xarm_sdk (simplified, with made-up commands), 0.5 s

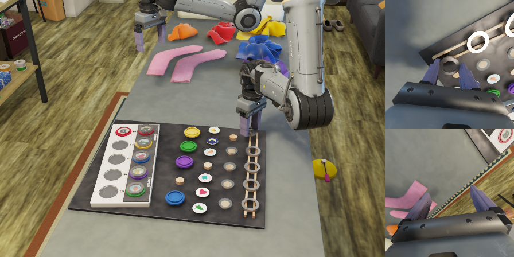R 490 -188 237, 0 0 -100, 57 82 0, 94. L 113 48 56, 0 0 -100, 60 80 0, 47. Base. Camera 120 1257 859, 13 -82 -56, -99 -15 -1
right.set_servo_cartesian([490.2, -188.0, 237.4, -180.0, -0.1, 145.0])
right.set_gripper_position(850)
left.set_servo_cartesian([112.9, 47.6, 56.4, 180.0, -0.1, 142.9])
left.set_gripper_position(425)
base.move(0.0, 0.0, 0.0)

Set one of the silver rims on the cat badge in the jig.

right.set_servo_cartesian([490.3, -188.2, 237.5, -180.0, 0.0, 145.0])
left.set_servo_cartesian([223.0, 54.1, 72.0, 179.9, -0.2, 142.9])
left.set_gripper_position(338)
base.move(0.0, 0.1, 0.0)
